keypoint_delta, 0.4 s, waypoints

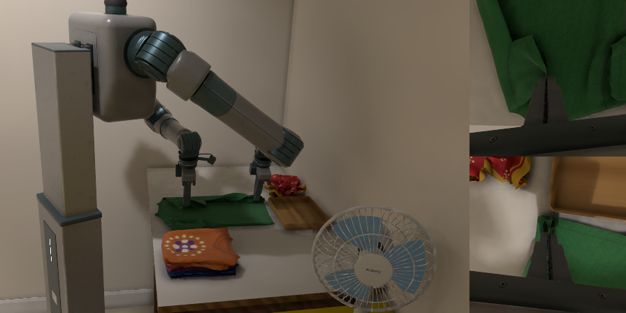R 127 720 1674, -5 95 30, 15 30 -94, 4. L -144 709 1568, -4 97 23, 16 23 -96, 3. Base. Camera 1539, 2 32 95, 100 -5 0

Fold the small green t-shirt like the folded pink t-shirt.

R501510490500497504499496513 L503515489499499509500500500 B500500500
